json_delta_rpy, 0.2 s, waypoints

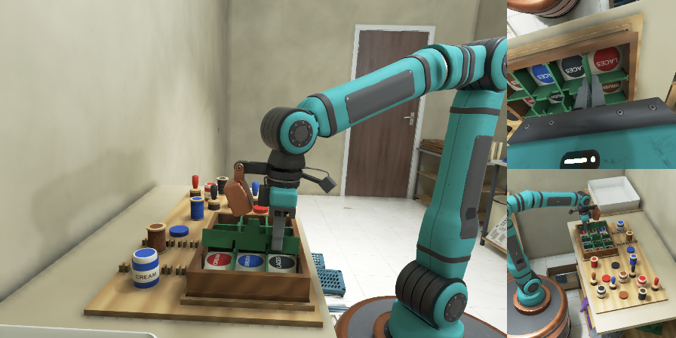R 515 141 97, 5 -1 -100, 12 99 -1, 4. Camera 619 707 366, -9 -97 -21, -100 9 3

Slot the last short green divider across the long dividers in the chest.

{"arm": {"position": {"x": -0.1, "y": 0.4, "z": -7.1}, "grip": 0.00}}
